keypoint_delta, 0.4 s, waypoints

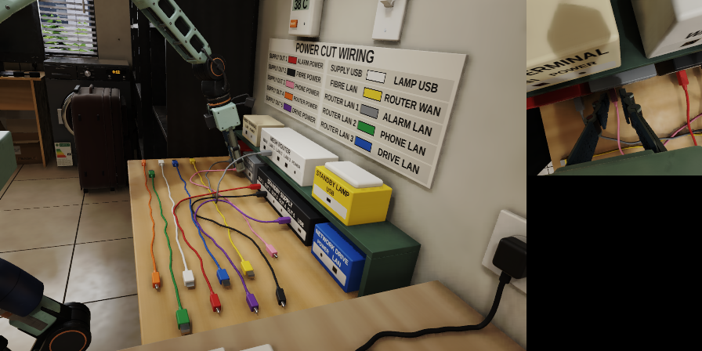R -47 347 984, 30 95 12, 36 0 -93, 24. Camera 1129, 3 36 93, 100 -8 0

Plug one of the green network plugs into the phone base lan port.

R499469499495499502500499504
